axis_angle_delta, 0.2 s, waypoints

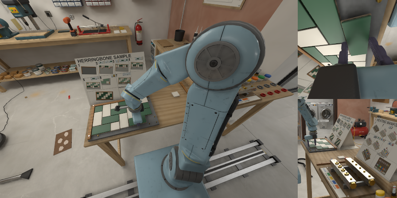R 347 153 39, 9 -1 -100, -100 0 -9, 48. Base. Head -15 47. Camera 17 165 534, 66 -17 -73, -25 -97 0

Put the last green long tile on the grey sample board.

position: 0.1 0.1 -0.3; rotation: -0.47 0.60 0.65 0.1; gripper: 3.8
base: 0.0 0.0 0.0
